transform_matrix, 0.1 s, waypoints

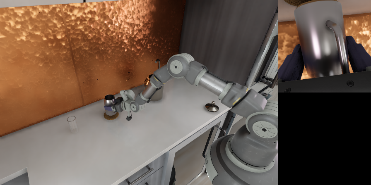R 715 -307 93, 85 -37 -37, 39 92 -1, 73. Camera 400 489 751, 14 -82 -56, -99 -17 0
matrix: -0.348 0.395 0.850 0.715 0.138 0.919 -0.370 -0.307 -0.927 -0.011 -0.374 0.093; gripper: 0.073

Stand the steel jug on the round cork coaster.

matrix: -0.347 0.395 0.851 0.716 0.138 0.919 -0.370 -0.308 -0.928 -0.011 -0.373 0.078; gripper: 0.063
